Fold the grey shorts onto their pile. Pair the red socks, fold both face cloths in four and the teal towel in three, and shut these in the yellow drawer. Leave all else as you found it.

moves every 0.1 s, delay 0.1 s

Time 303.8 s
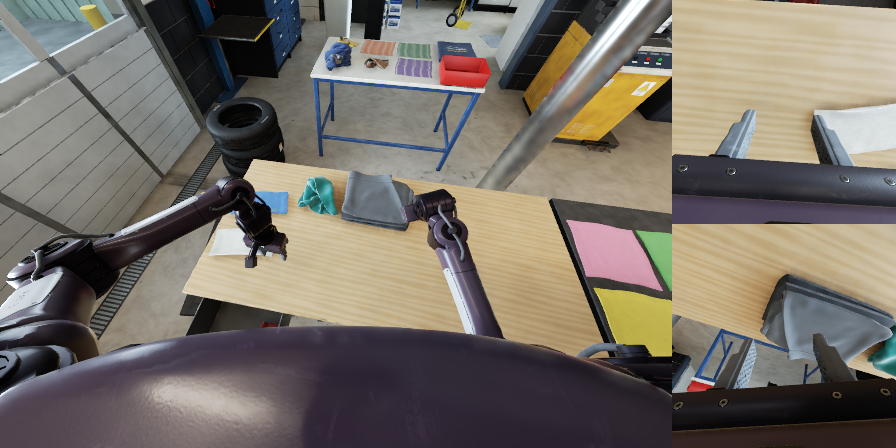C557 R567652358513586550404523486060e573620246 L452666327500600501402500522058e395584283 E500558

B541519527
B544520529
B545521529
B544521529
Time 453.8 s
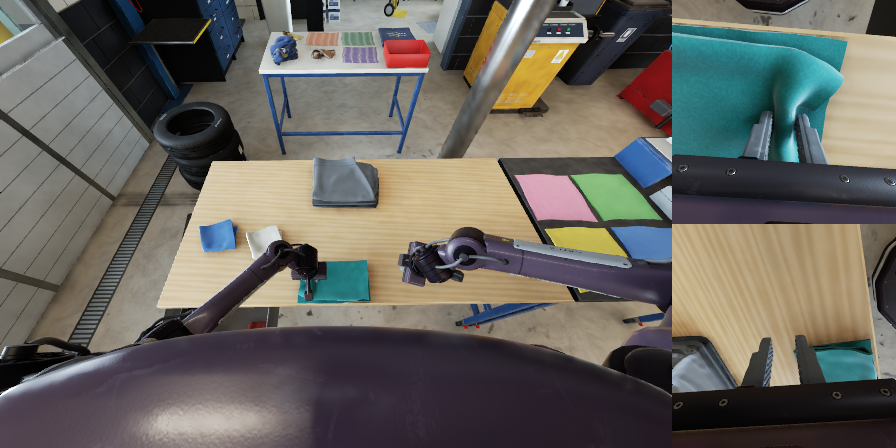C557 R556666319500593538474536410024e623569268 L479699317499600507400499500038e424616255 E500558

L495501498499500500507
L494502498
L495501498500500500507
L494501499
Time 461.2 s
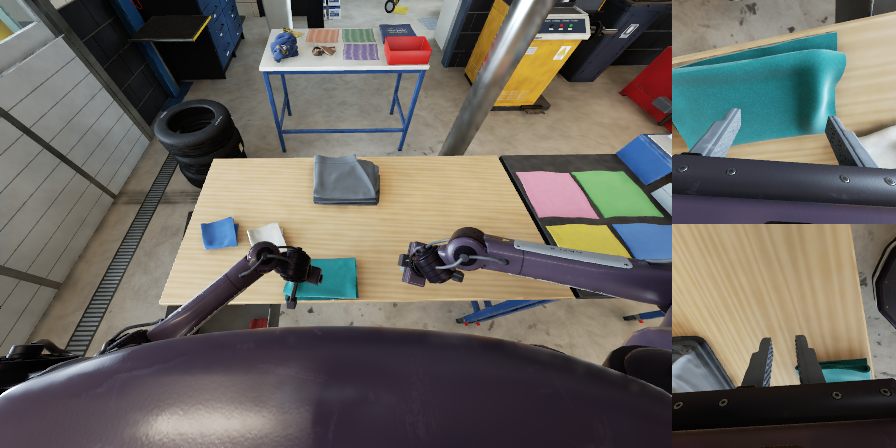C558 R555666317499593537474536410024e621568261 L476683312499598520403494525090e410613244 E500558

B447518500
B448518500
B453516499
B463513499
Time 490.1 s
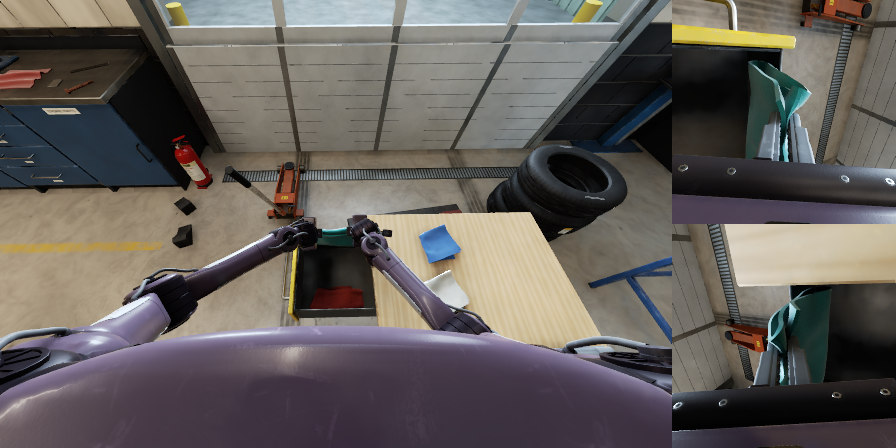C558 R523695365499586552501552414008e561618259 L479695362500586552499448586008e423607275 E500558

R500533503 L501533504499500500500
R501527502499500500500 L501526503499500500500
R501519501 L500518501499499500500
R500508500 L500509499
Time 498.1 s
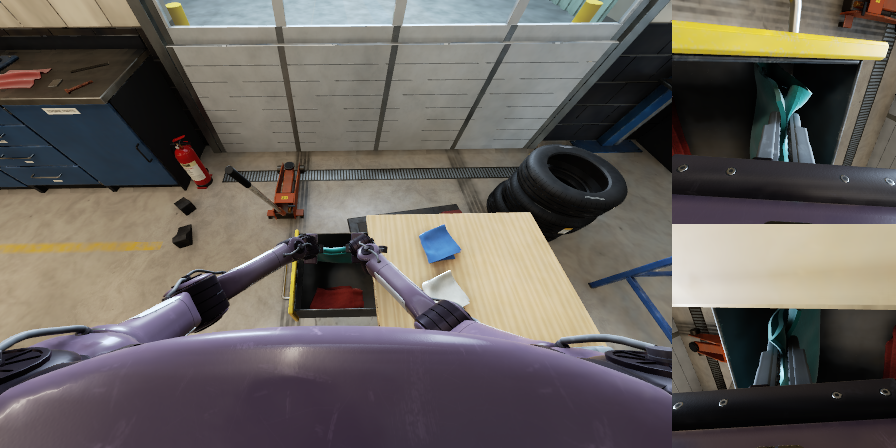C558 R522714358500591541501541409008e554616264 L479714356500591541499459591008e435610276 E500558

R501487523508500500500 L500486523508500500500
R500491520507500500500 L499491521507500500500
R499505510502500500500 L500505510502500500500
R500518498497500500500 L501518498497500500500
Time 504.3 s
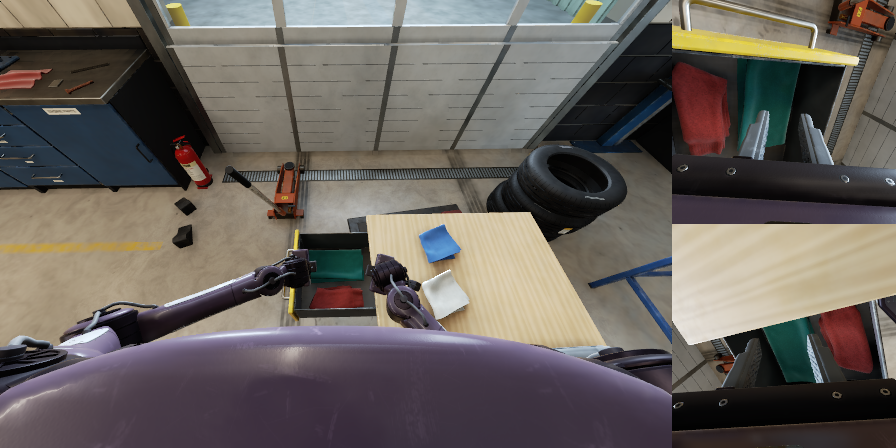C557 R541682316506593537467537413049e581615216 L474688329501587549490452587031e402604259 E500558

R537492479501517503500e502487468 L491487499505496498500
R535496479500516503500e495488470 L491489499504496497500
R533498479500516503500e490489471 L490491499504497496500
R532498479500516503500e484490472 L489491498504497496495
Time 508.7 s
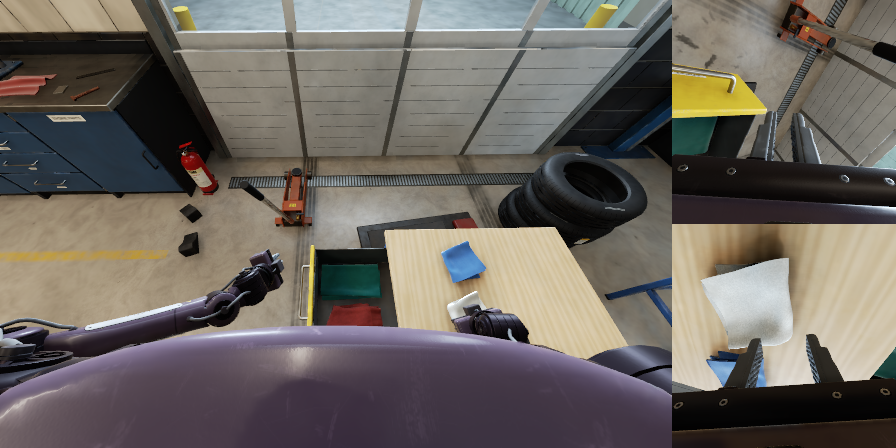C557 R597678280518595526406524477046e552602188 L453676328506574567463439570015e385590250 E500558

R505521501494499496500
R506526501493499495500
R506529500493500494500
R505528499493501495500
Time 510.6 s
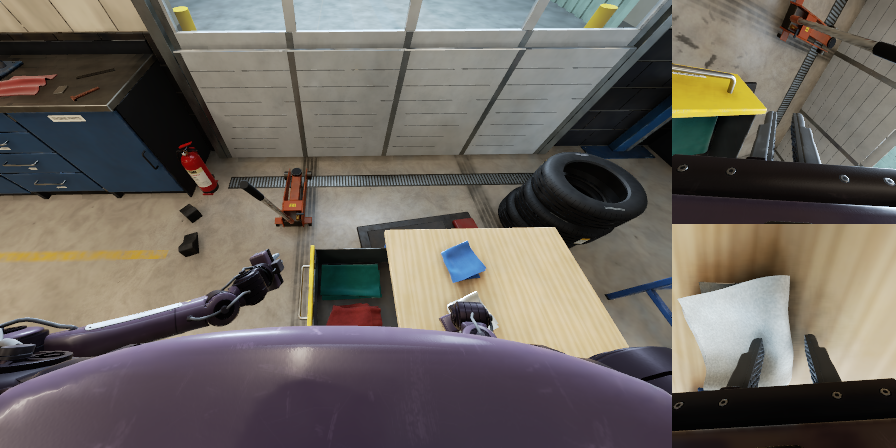C557 R600698281530595508409531473043e573607195 L453676328506574567463439570015e385590250 E500558

R500502499
R500503500
hold
R501502499
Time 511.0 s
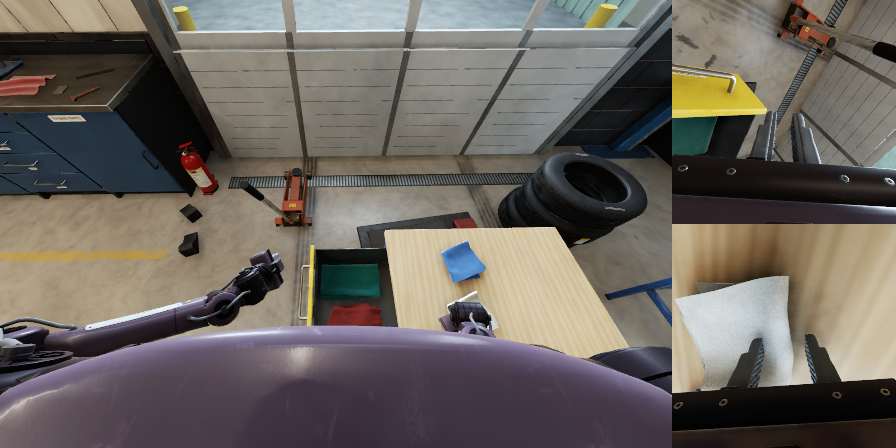C557 R600699281530595508409531473043e573607196 L453676328506574567463439570015e385590250 E500558

R501503499
R500503499
R500502499500500500494
R501502499
R502502500500500500489
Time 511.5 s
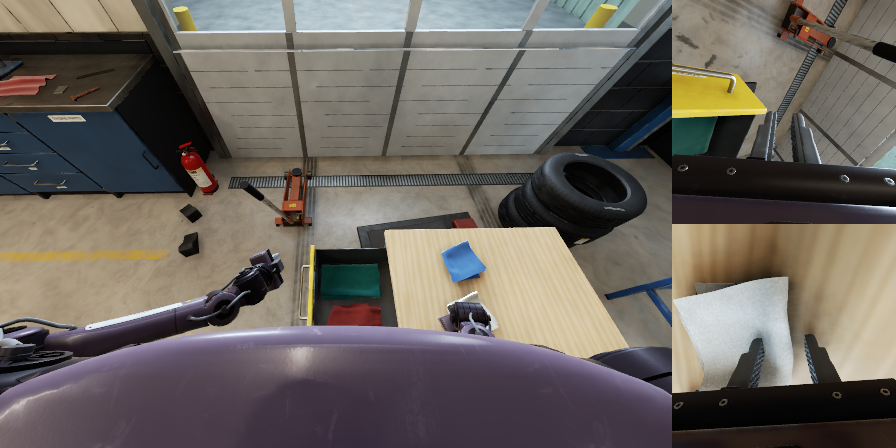C557 R601700282530595509409531473042e573607197 L453676328506574567463439570015e385590250 E500558

R503502500
R504501500500500500491
R503501499
R502502499500500500495
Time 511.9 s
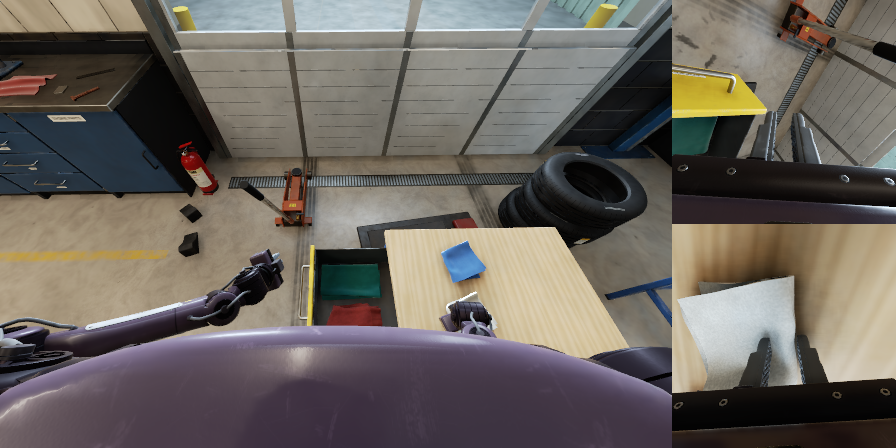C557 R601700282530595509409531473027e573608197 L453676328506574567463439570015e385590250 E500558

R503502499
R503502499500500501494
hold
R503503499500500500492
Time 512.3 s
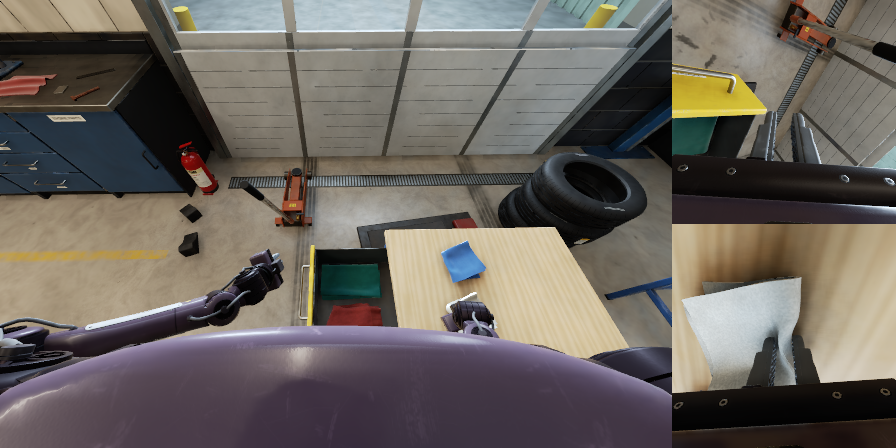C557 R603700282530595509409531474017e573608197 L453676328506574567463439570015e385590250 E500558

R506503500500500500492
R506503500499500501494
R504503499499500501494
R502503498500500500494
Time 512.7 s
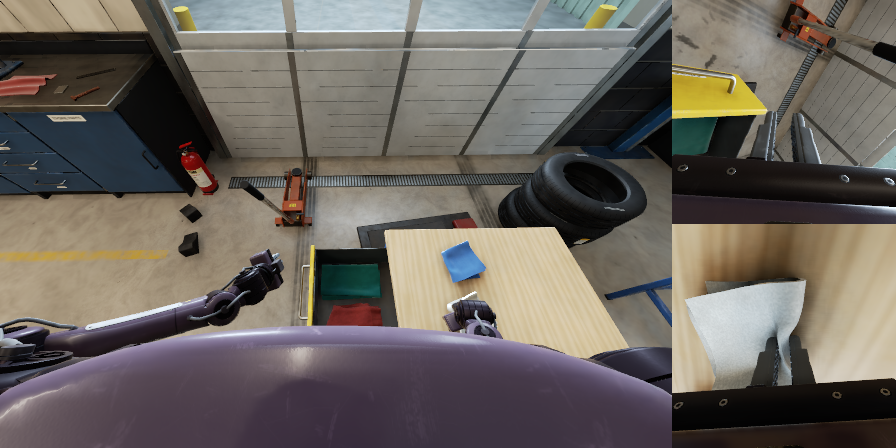C557 R604700283530595509409531474011e573609198 L453676328506574567463439570015e386590250 E500558

hold
R501503498500500500495
R501503498499500501495
hold
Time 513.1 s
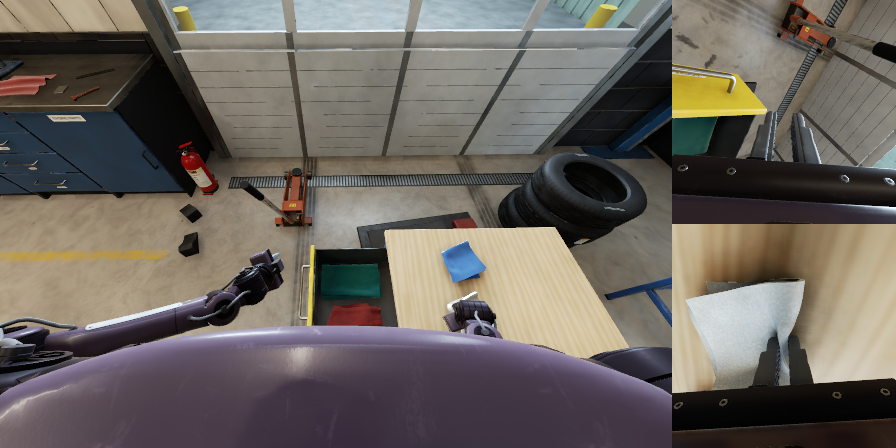C557 R604699283529595509409531474009e573608198 L453676328506574567463439570015e385590250 E500558

R501503498500500500500
hold
hold
hold
R501500499e507498500
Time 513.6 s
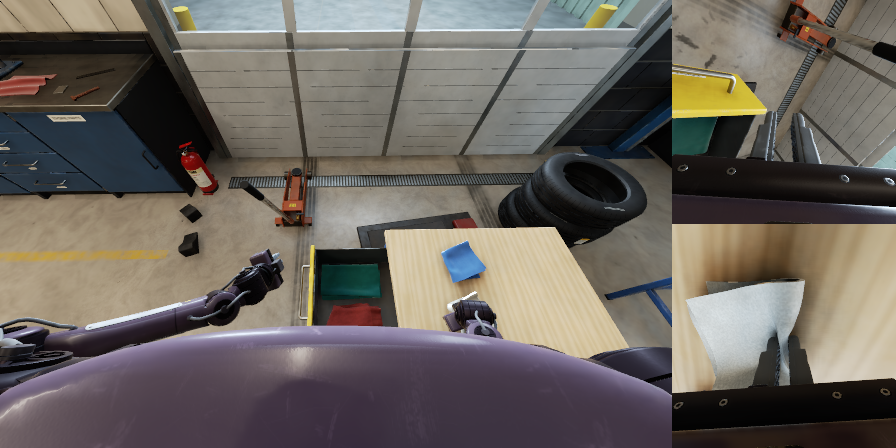C557 R604699283530595509409531474009e573608198 L453676328506574567463439570015e385590250 E500558

Re519495500
Re527492502
R501502499e530491503
Re530490505
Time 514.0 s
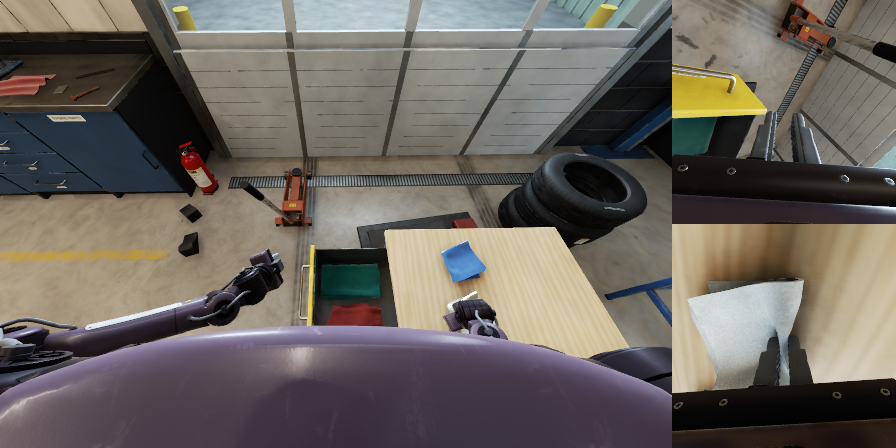C557 R604699283530595509409531474009e583605198 L453676328506574567463439570015e385590250 E500558

Re529490507
R501500499500499501500e526490506
R502494499501499502500e512493499
R504486500503499504500e496496491
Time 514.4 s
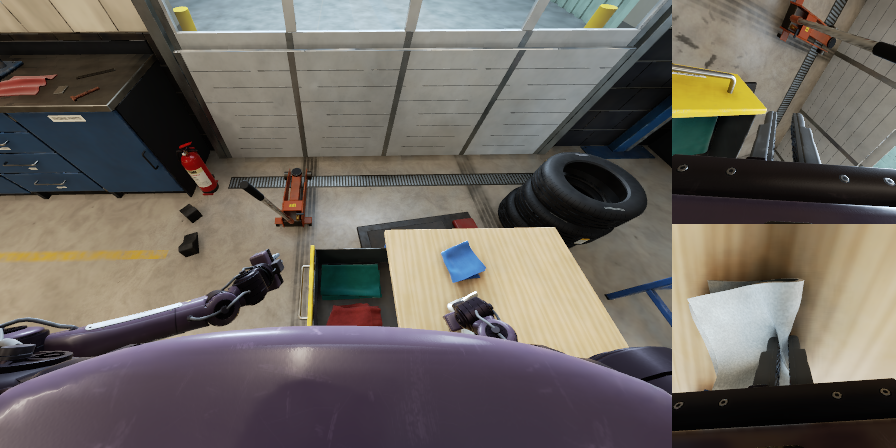C557 R604698283529595510409530473008e593601199 L453676328506574567463439571015e385589250 E500558

R507474502505498506500e484498484
R509463504507499508500e476501484
R511459507509501508500
R511462508509503508500
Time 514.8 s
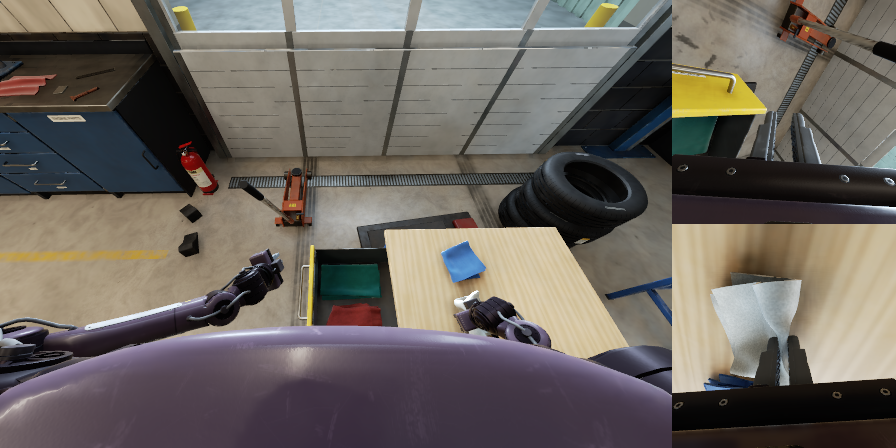C557 R608686285520596518406524475008e584601193 L453675328506574567463439570015e385589250 E500558

R505470510508506509500e488510505
R499476511507509509500e493509508
R495480511506511508500
R491483511506513508500
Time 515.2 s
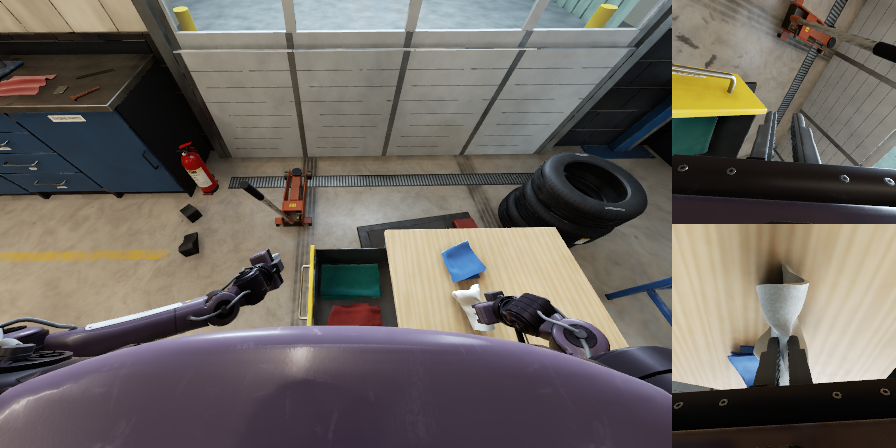C557 R609673289510595529402514487008e578605196 L453676328506574567463439571015e385590250 E500558

R488485513506513508500
R487488514506513508500
R486493515505513508500
R485497515504513508500
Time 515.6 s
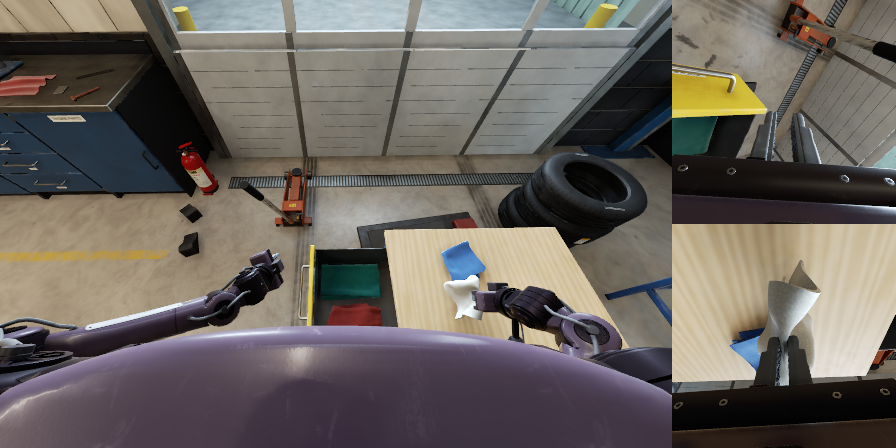C557 R603667297505593536401501510008e573610200 L453676328506574567463439570015e385590250 E500558

R483499517503514508500
R480499518503515508500
R478500518502515508500
R476500519502514508500
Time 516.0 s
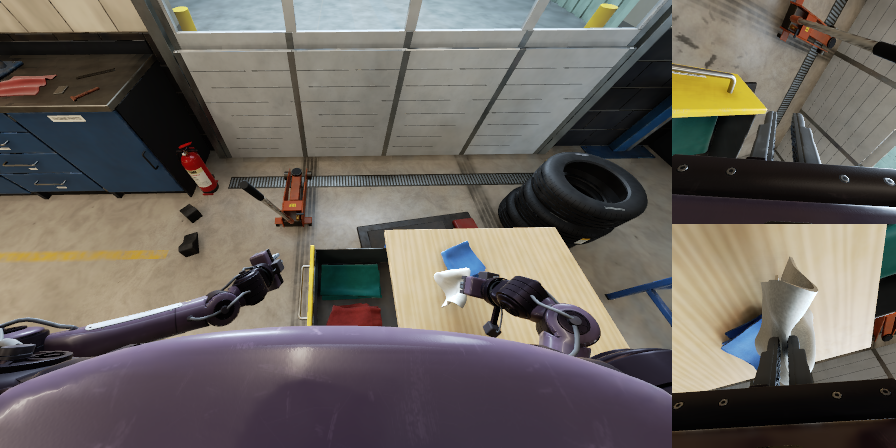C557 R596667303502592539405490529008e566614205 L453676328506574567463439570015e385590250 E500558

R475499520502514507500
R474499520502515507500
R473499520502515508500
R473499520502514508500
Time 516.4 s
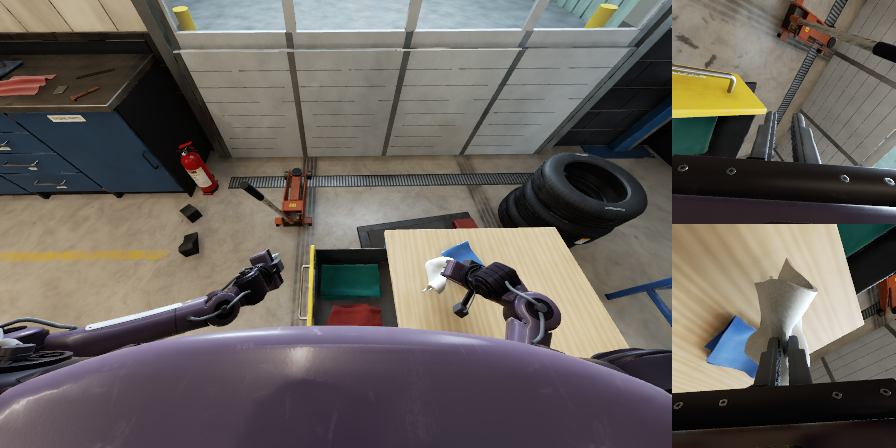C557 R583667314500591541417478551008e559616210 L453676328506574567463439570015e385590250 E500558

R474500519502514508500
R475500518501515507500
R475501518501515507500
R475502518501514507500
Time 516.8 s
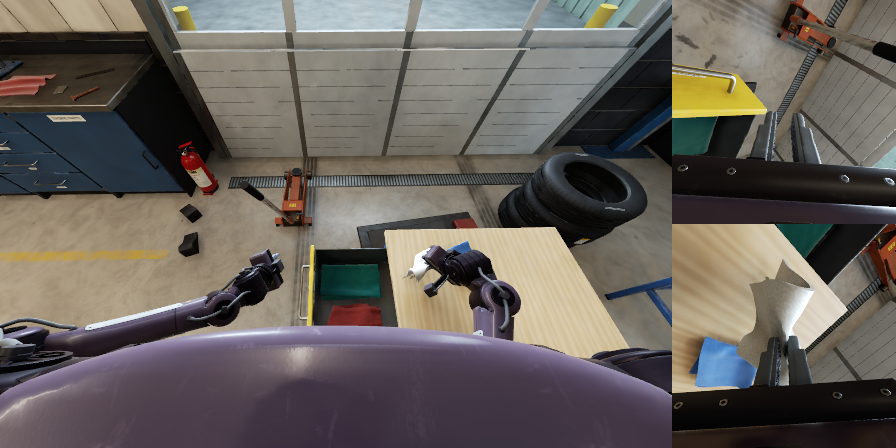C557 R571667323499591542433469567008e559617212 L453676328506574567463439570015e385590249 E500558

R475502518501514507500
R474503518500515507500
R474504517500515507500
R473506516501515507500
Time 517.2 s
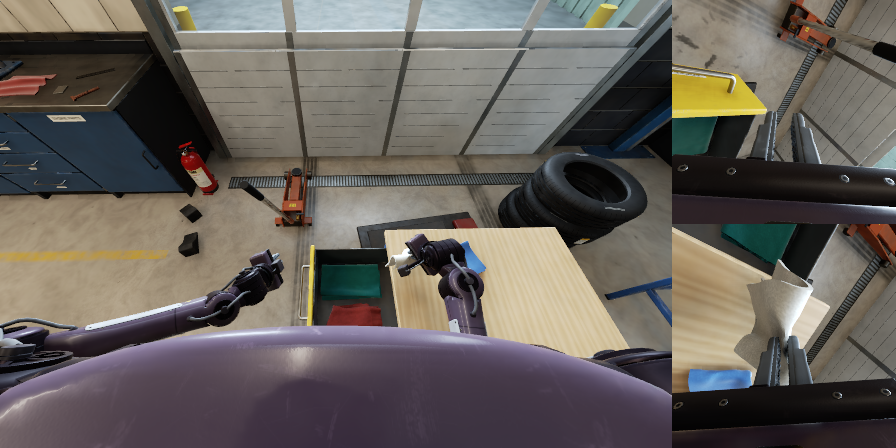C557 R559669331499591542453463580008e562619218 L453676328506574567463439570015e385590249 E500558

R473506516501515507500
R473507515500515507500
R474510514499514507500
R473515512498514506500e497504523
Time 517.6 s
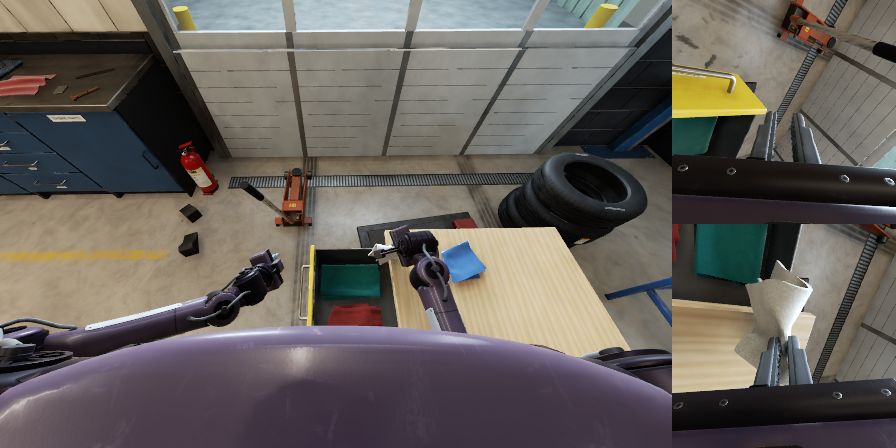C557 R547673338499591542475460588008e563621226 L453676328506574567463439570015e385589249 E500558

R472522511498514506500e494504524
R475526510498513506500
R479522508498510505500
R485515504499507503500
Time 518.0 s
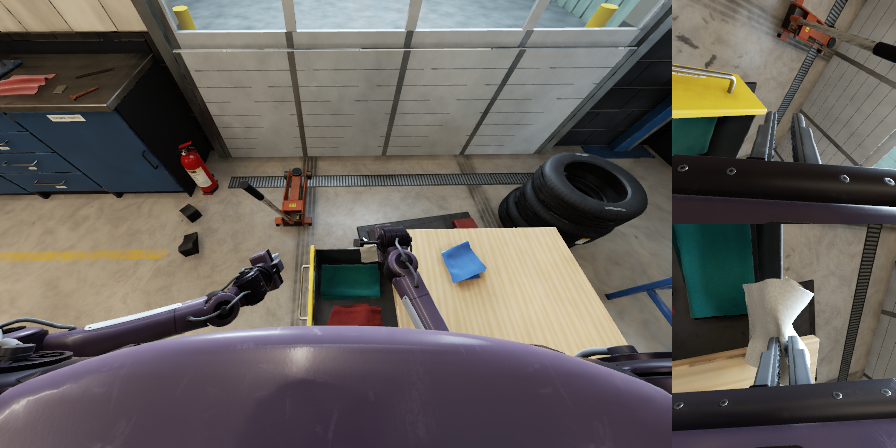C557 R537682343500592539494462592008e559622235 L453675327506574567463439571015e385589249 E500558

R493508501500504502500
hold
hold
hold
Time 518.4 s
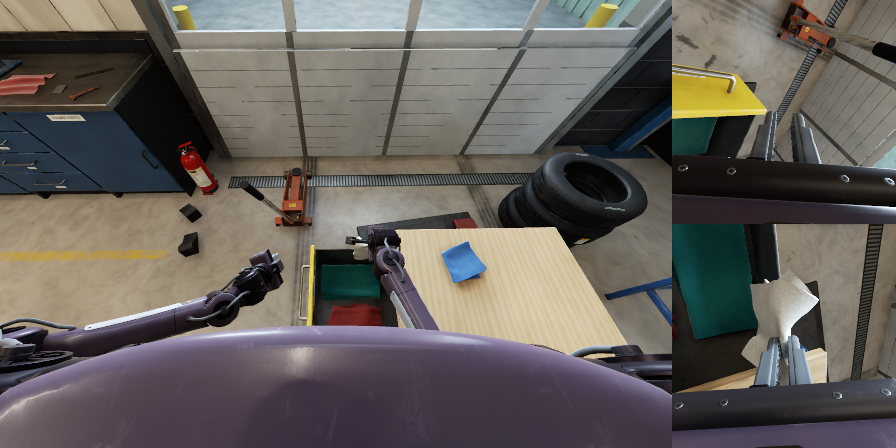C557 R534685344500592538499462592008e557622236 L453675327506574567463439570015e385589249 E500558

hold
hold
R501499499
R502499498
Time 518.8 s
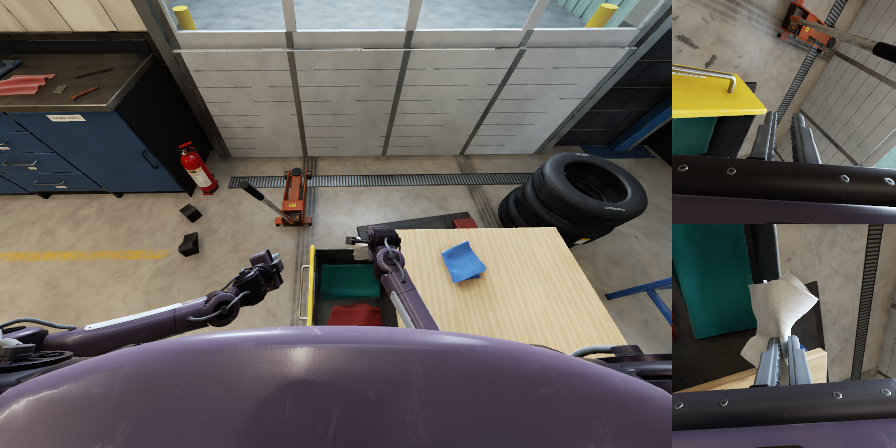C557 R534685344500592538499462592008e557622236 L453676327506574567463439570015e385589249 E500558

hold
hold
hold
hold
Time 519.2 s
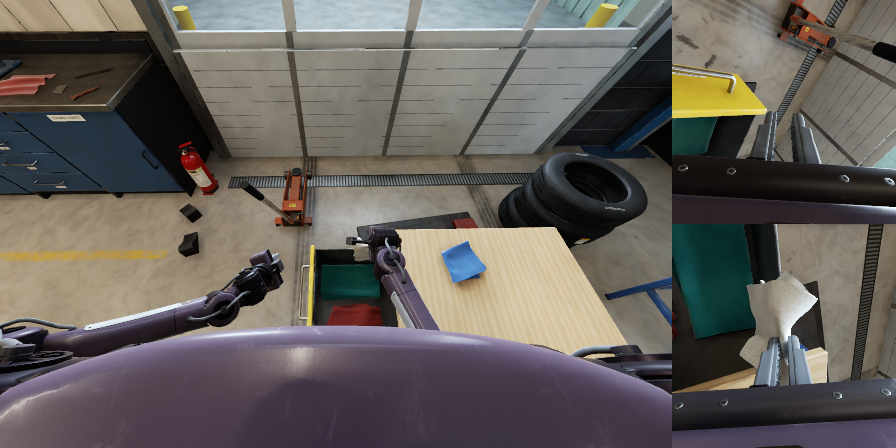C557 R534685344500592538499462592008e557622236 L453675328506574567463439570015e385589249 E500558

hold
hold
hold
hold
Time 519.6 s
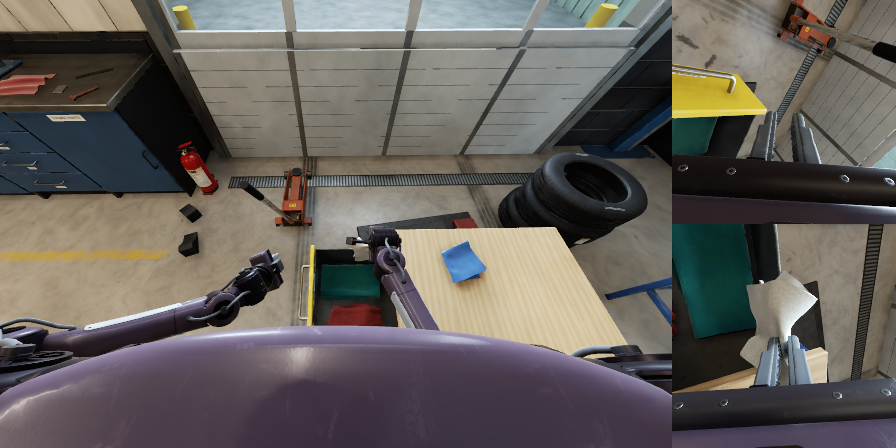C557 R534685344500592538499462592008e557622236 L453675328506574567463439570015e385589249 E500558

hold
hold
hold
hold
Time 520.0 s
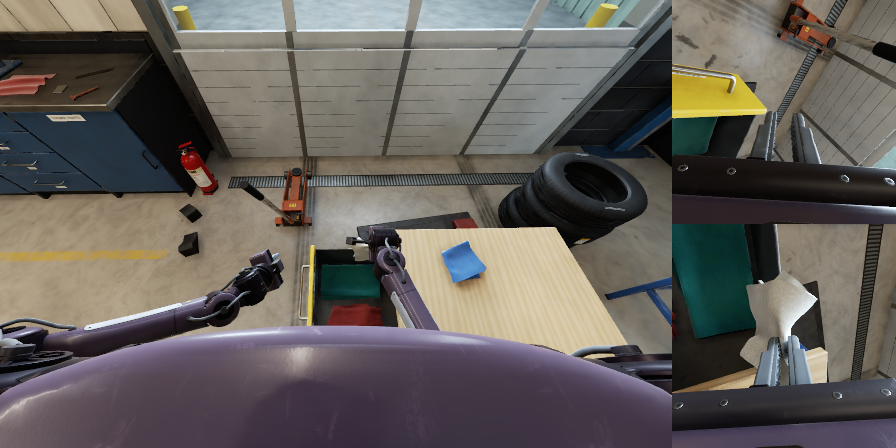C557 R534685344500592538499462592008e557622236 L453675328506574567463439570015e385589249 E500558

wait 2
R500504501501499500500
R500510502503497499500
R500516503505496498500
R500520504506494497500
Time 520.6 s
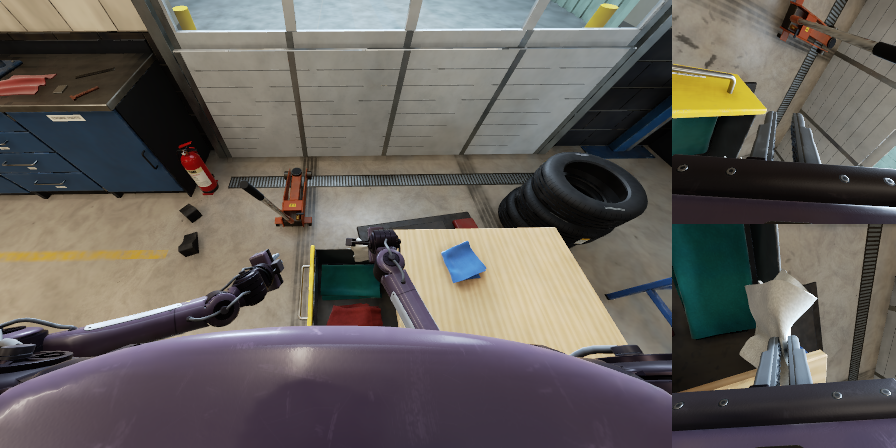C557 R534688344500591541495459591008e557622236 L453675328506574567463439570015e385589249 E500558

R500521505507493497500
R500521504507493497500
R500521503506494497500
R500522503505494497500
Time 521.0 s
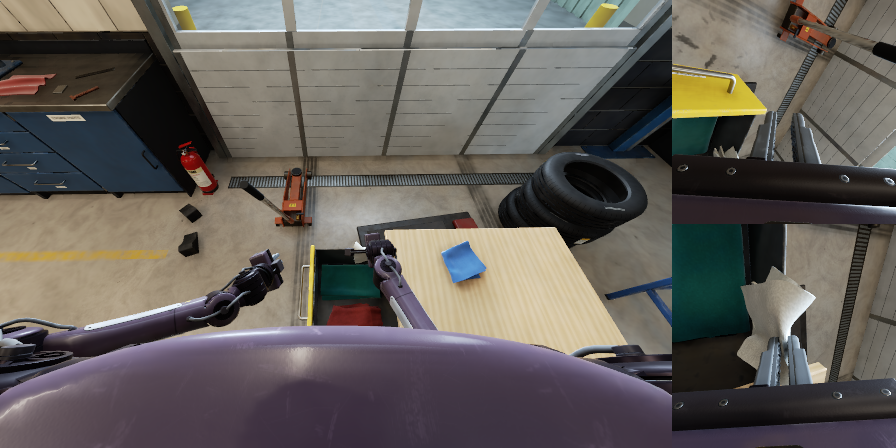C557 R534698347500587549484452586008e558622238 L453675328506574567463439570015e385589249 E500558

R500522502505494497500e505499510
R500522501505495497500
R501522499503496497500
R501520496502497498500
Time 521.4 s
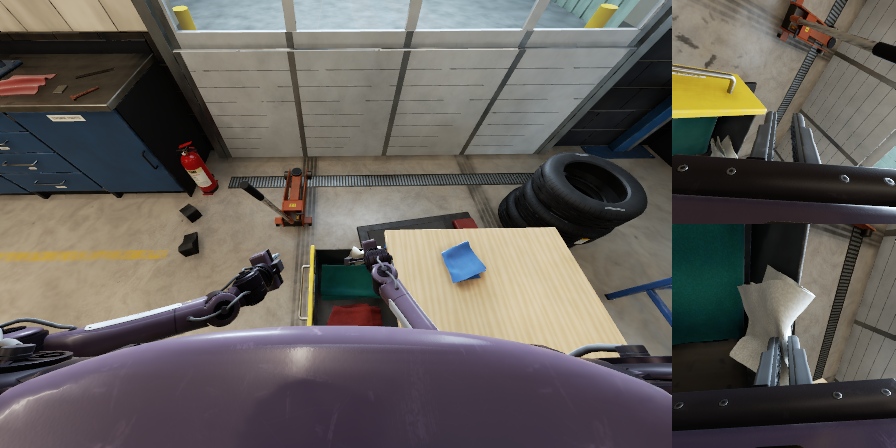C557 R534709348500584554476448582008e559621242 L453676328506574567463439570015e385589249 E500558

R501515488499500500500
R500510480497503503500
R500507476497505504500
R501507476497506504500
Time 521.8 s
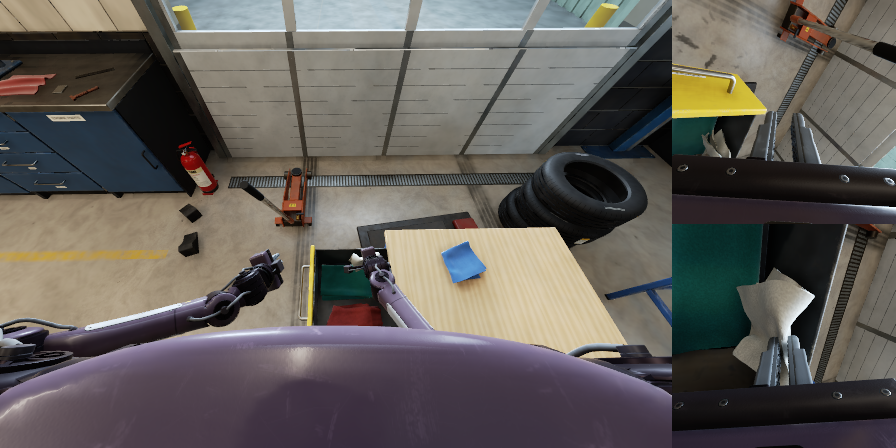C557 R534715342500585552478449583008e558622238 L453676327506574567463439570015e385589249 E500558

R502510477497506503500
R501512479497506503500
R501513480497506503500
R501514480497506503500
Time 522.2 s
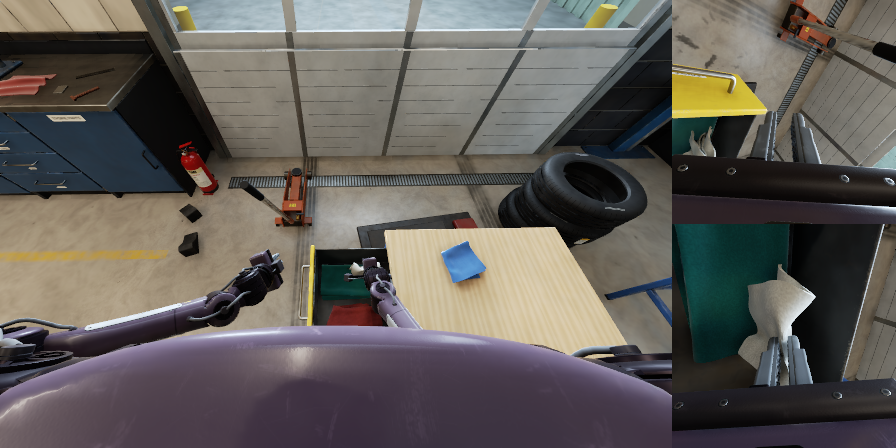C557 R534720332500588548488452587008e556622234 L453676328506574567463439570015e385589249 E500558

R501515480498506503500e499500496
R501515480498505503500e499500497
R501515482498503502500
R501516483498503502500
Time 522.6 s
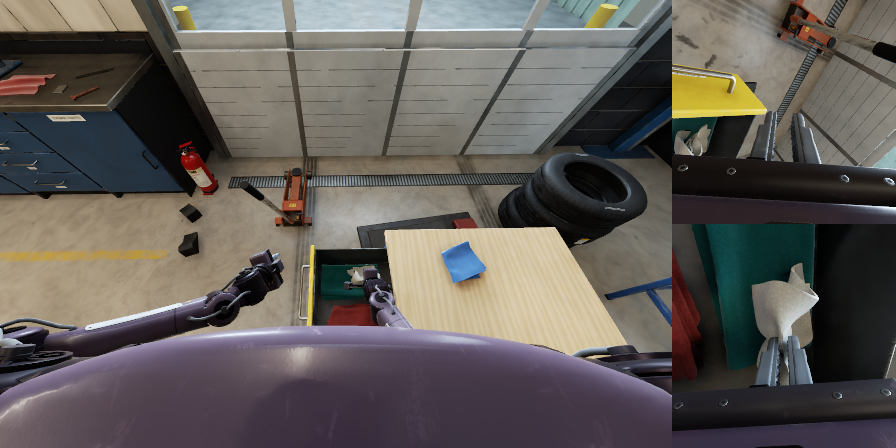C557 R534727324500589545496455589008e555621232 L453676328506574567463439570015e385589249 E500558

R501517483
R500517484498502501500
R500514488
R501509492
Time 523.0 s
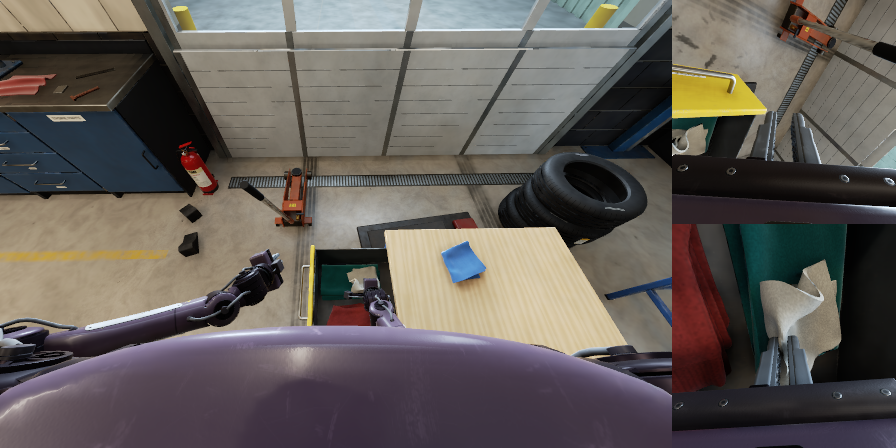C557 R534735317500590543500457590008e553621233 L453676328506574567463439570015e385589249 E500558

R501505495499500500500
hold
hold
hold
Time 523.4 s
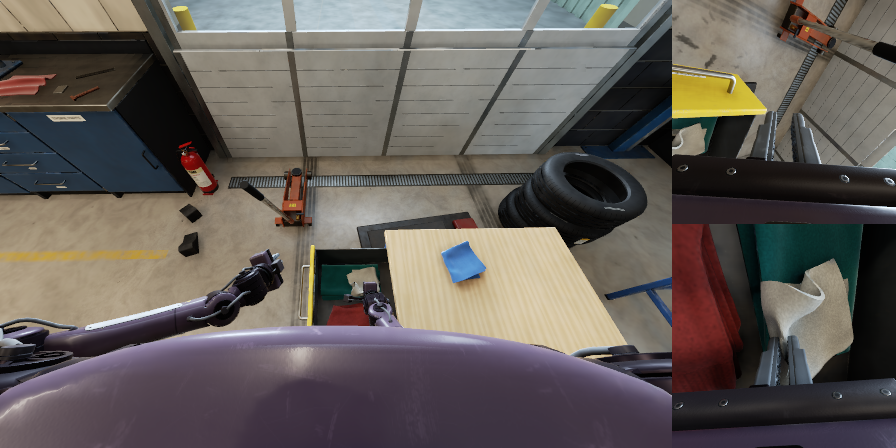C557 R534737316500591542499458591008e553621233 L453676328506574567463439570015e385590249 E500558

R501500495502500501500
R501500491503500501500
R501500491502501500500
R501500493501500500510
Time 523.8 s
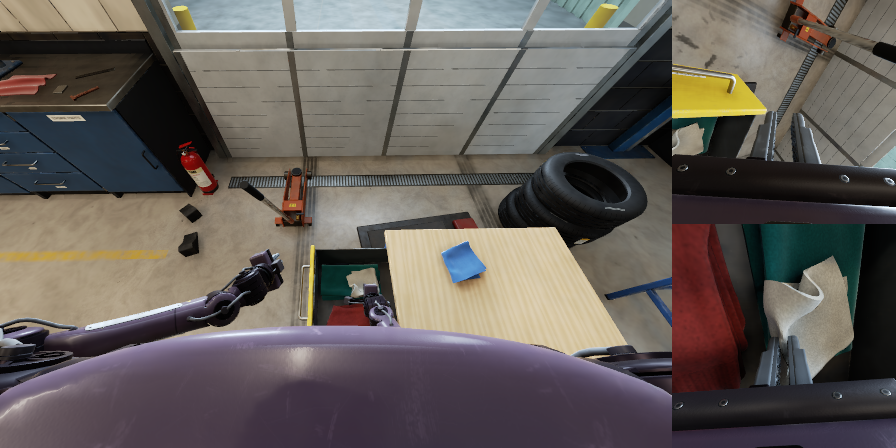C557 R534737314499589545499455589008e553621231 L453676328506574567463439570015e385590249 E500558

R501501493498500500500
R501500493495500500514
R501499495492500500500
R501499495491501500500
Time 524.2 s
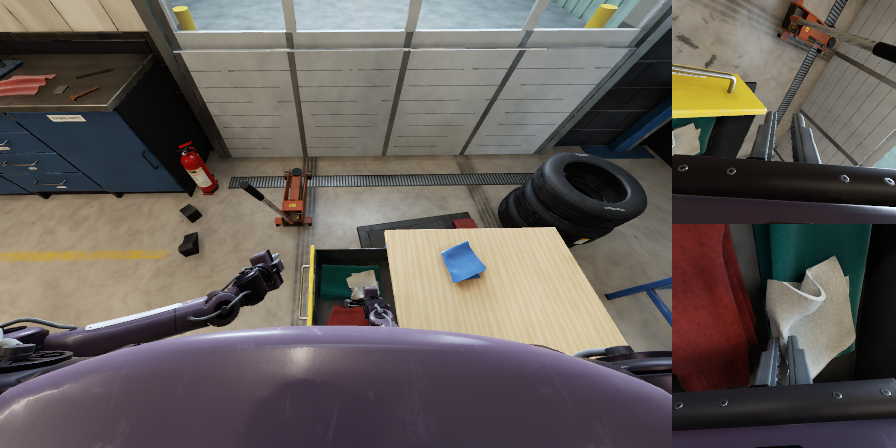C557 R534737311500592540499460592010e553621230 L453676328506574567463439570015e385590249 E500558

R500498494490501500500
R499498491489500500497
R499497489490500500500
R500497487491500500500e503501500
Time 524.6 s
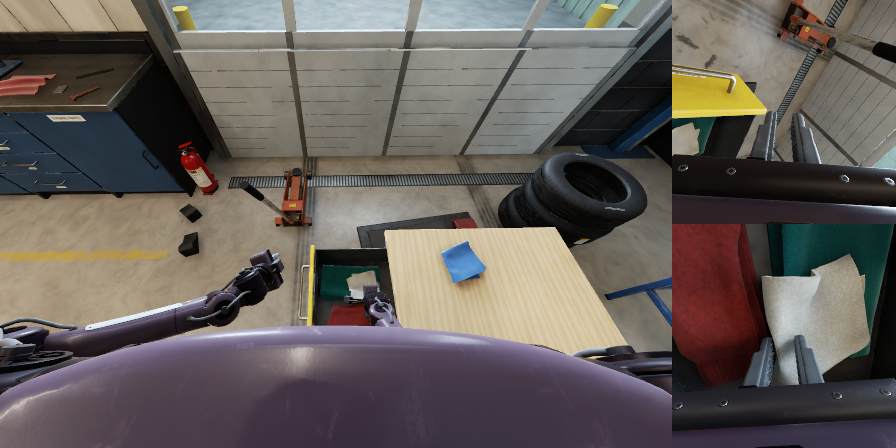C557 R533736307500597524500476597022e553621231 L453676328506574567463439570015e385590249 E500558

R500496486492500500496
R501492488495500500500
R501487491
R501484494499500500500
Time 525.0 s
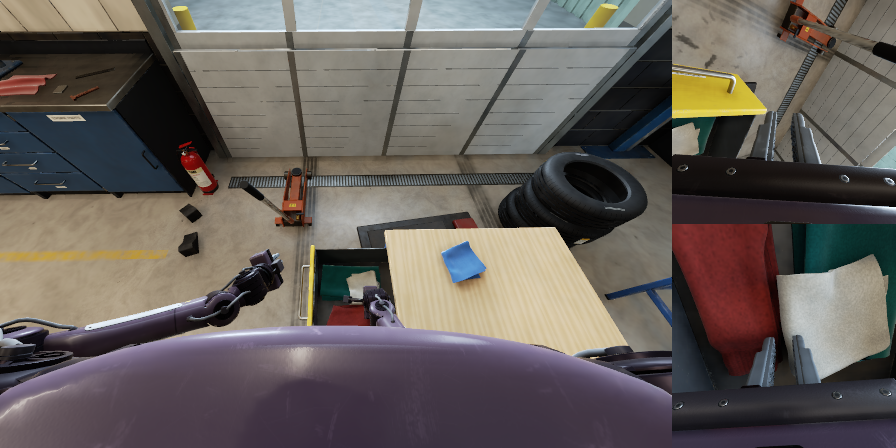C557 R533733303500599516500484599018e554621227 L453676328506574567463439570015e385589249 E500558

R500489497
R500496499
R501499500500500500503
hold
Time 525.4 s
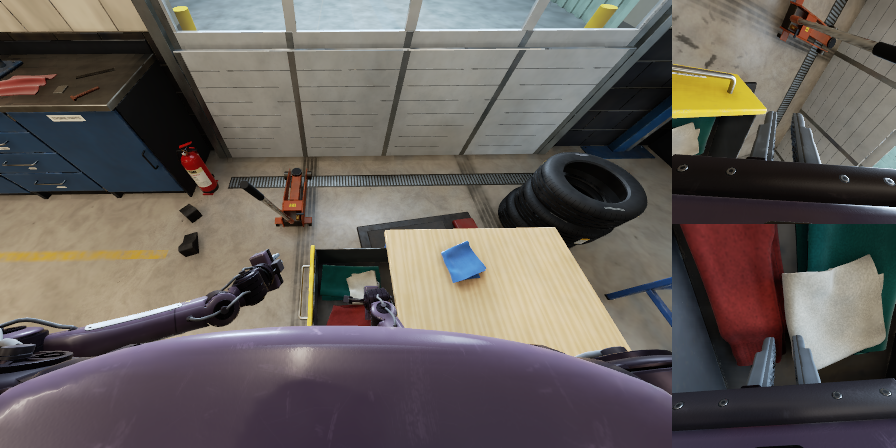C557 R533730302500599515500485599018e555620225 L453676328506574567463439570015e385589250 E500558

hold
hold
hold
hold
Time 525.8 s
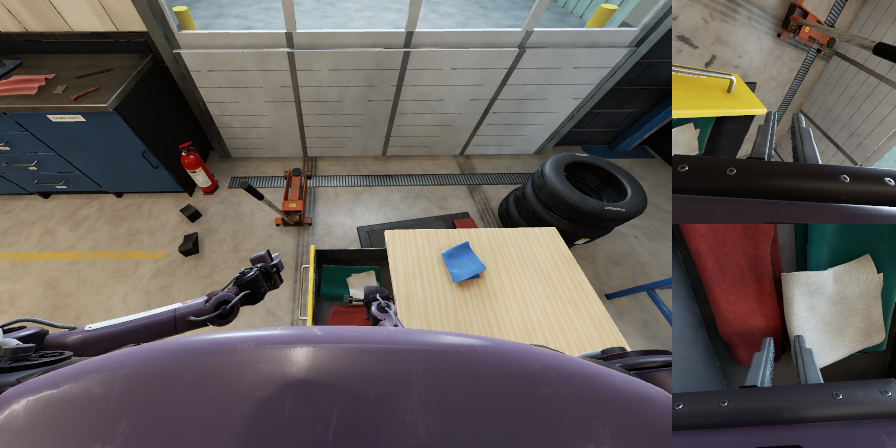C557 R533730302500599515500485599021e555620225 L453676328506574567463439570015e385589249 E500558

hold
R500493503
R500485507501500501508
R500477511
R500472514501499500504
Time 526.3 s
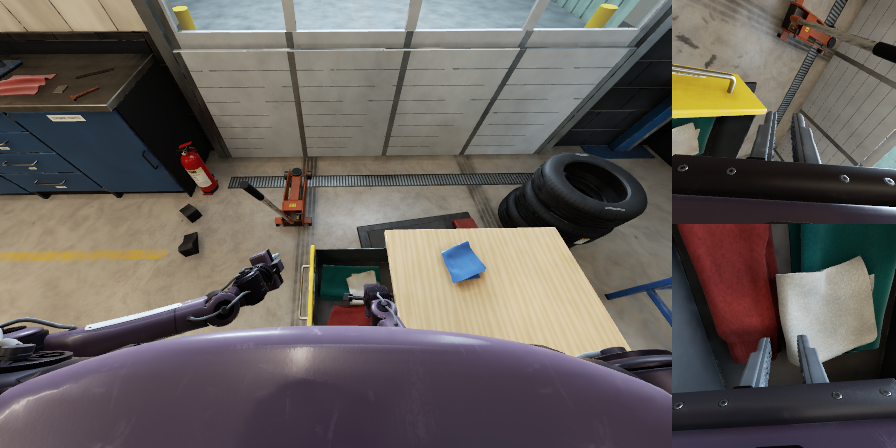C557 R533725304500599516500484599029e555620223 L453676328506574567463439570015e385589249 E500558

R498470518
R497471520501500500505
R496473522e503502510
R496475521e503502513
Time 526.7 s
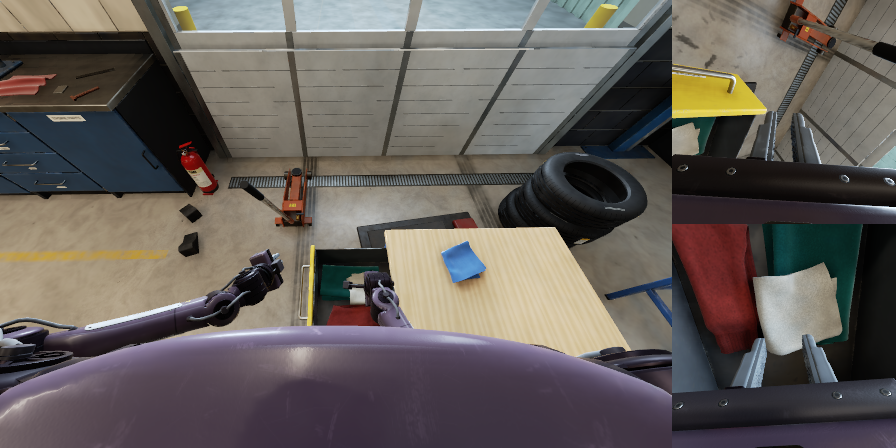C557 R532712313499598518499482598038e556621225 L453676328506574567463439570015e385589249 E500558

R496480518
R497486513
R498492507
R499497501500500500503
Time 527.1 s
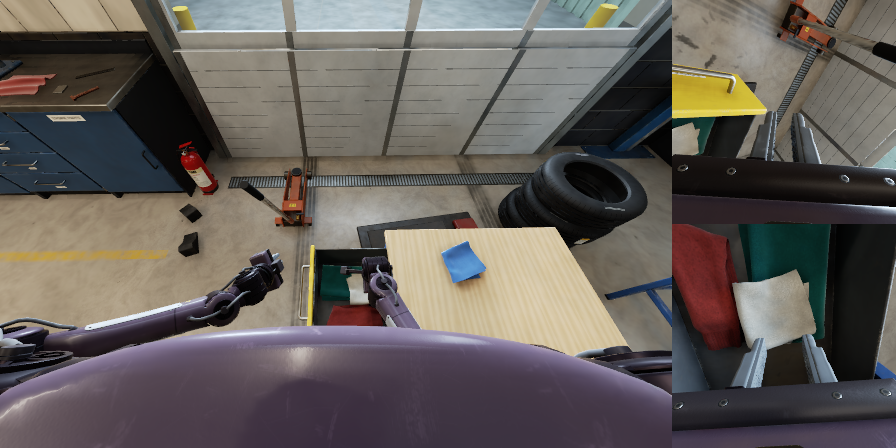C557 R530705320500598518499482598038e556621229 L453676328506574567463439570015e385589249 E500558

hold
hold
hold
hold
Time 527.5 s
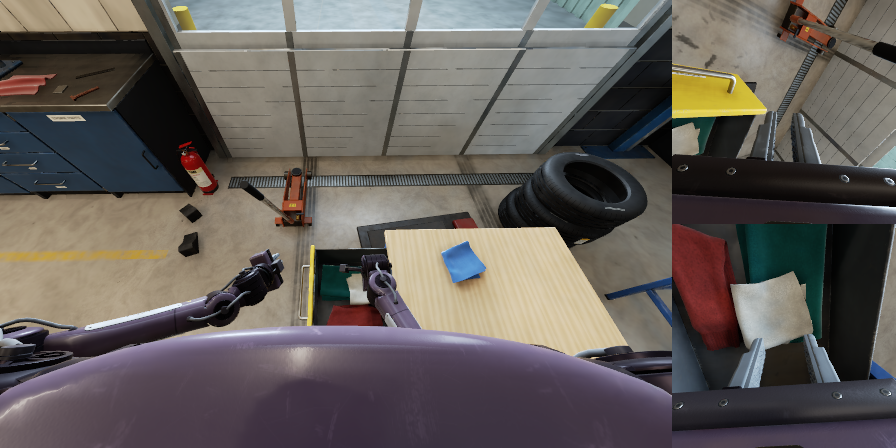C557 R530704320500598517499483598041e556621229 L453676328506574567463439570015e385589249 E500558

hold
R506506503500500499493
R510512507499500497481
R514519511499500494500
R516526512499501492470
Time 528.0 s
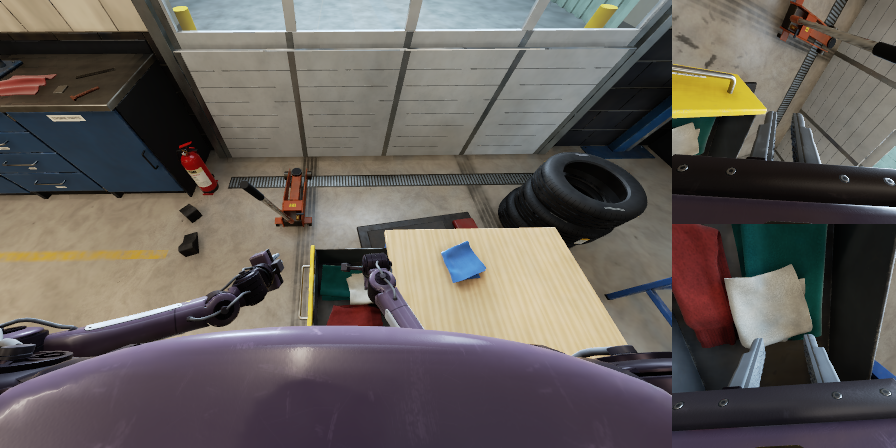C557 R534710323505599516498484599027e556622235 L453676328506574567463439570015e385589250 E500558

R516529509498501492500
R513529506498500493496
R510530504500500496500
R509530502
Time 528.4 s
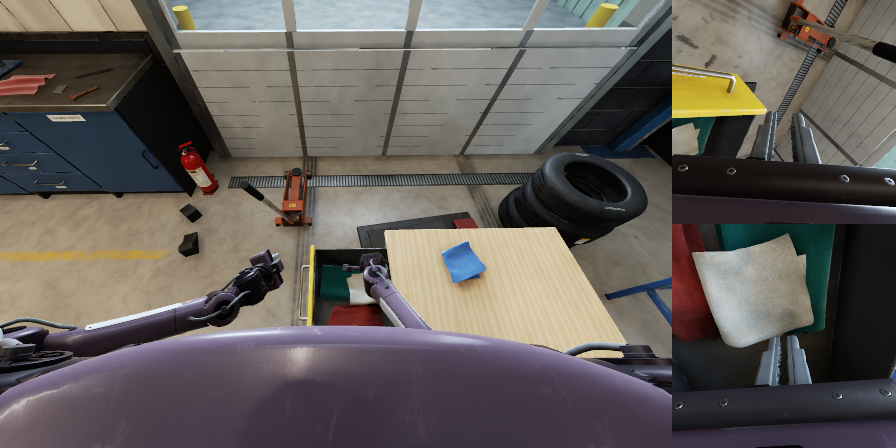C557 R539724327515598514498486599006e554621247 L453676327506574567463439570015e385589249 E500558

R506524500500500500500
R503517499
R502509499
R500502499500500500503
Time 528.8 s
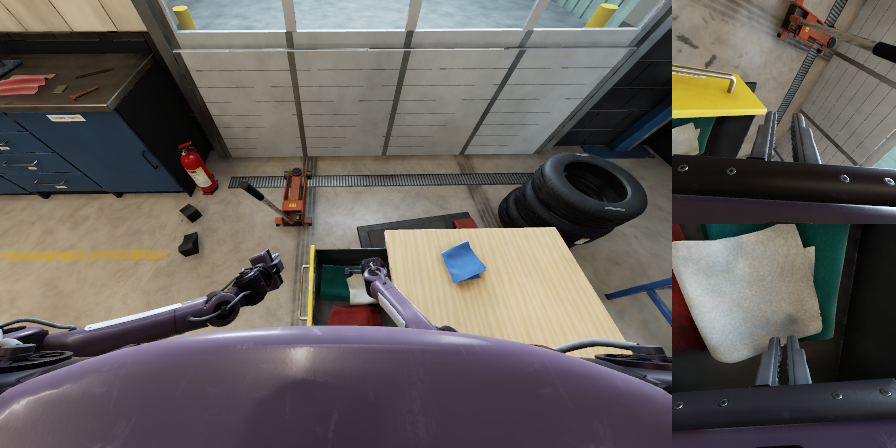C557 R541732327515598514498487599006e552620253 L453676327506574567463439571015e385589249 E500558

R500499499500500500503
R501499498500500500503
R501499499500500500503
R501499500500500500503
